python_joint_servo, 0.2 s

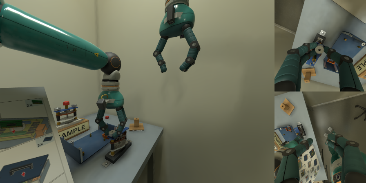R joints 106 70 -67 103 -68 102 26, 423 -206 322, 0 1 -100, -83 -55 -1, 39, tips 0 -29 146, 12 28 146, -12 28 147. L joints 102 22 -87 64 -81 80 128, 518 -31 102, 0 1 -100, 40 92 1, 16, tips 0 17 146, 12 -16 146, -12 -16 146. Torso joints 480. Base. Camera 196 -27 278, 95 -29 -11, -29 -96 0
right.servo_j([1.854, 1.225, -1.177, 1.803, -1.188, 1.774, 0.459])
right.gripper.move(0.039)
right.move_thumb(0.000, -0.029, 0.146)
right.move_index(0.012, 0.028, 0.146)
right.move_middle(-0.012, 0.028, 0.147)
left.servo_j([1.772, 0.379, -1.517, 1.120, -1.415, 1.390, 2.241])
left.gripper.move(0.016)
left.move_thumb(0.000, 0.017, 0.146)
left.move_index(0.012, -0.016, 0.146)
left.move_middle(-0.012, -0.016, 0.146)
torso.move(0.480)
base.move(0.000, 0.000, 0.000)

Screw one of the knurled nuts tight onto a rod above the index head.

right.servo_j([1.856, 1.226, -1.176, 1.804, -1.188, 1.774, 0.460])
right.move_middle(-0.012, 0.027, 0.147)
left.servo_j([1.773, 0.381, -1.515, 1.124, -1.417, 1.392, 2.203])
left.gripper.move(0.001)
left.move_thumb(0.000, 0.008, 0.143)
left.move_index(0.012, -0.009, 0.144)
left.move_middle(-0.012, -0.010, 0.144)
